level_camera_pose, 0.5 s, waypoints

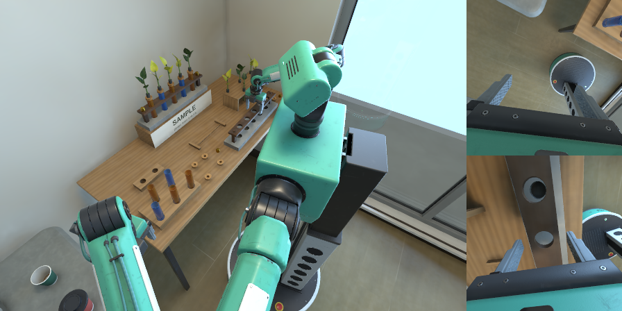R 125 888 1149, -1 100 1, 84 1 -54, 76. L -239 630 212, 0 100 0, 35 0 94, 110. Base. Camera 1852, 0 75 66, 100 0 0
R531722537499600501584501446076 L440657303500600500535500594110 B500500500

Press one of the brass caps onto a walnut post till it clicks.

R517711522499600501593501463040
